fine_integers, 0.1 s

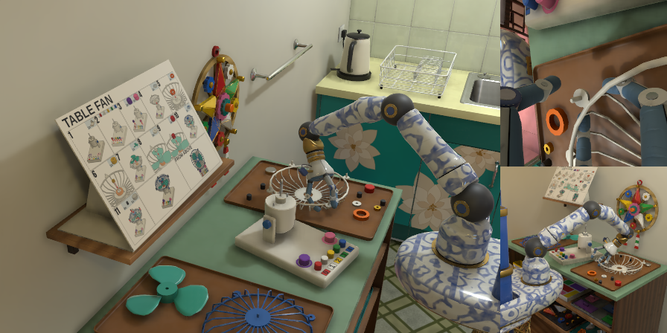R 479 -57 50, -47 47 -75, 52 -53 -67, 55, tips 0 -39 146, 29 17 147, -29 17 146. Base. Camera 114 1444 1007, 35 -81 -47, -91 -41 2
47880,-5709,4983,-22617,-9252,3543,5495,0,-3899,14646,2909,1723,14661,-2901,1698,14628,0,0,0

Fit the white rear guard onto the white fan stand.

47886,-5722,5055,-22608,-9255,3541,4850,0,-2849,14846,2967,1744,14666,-2895,1686,14634,0,-4,-2
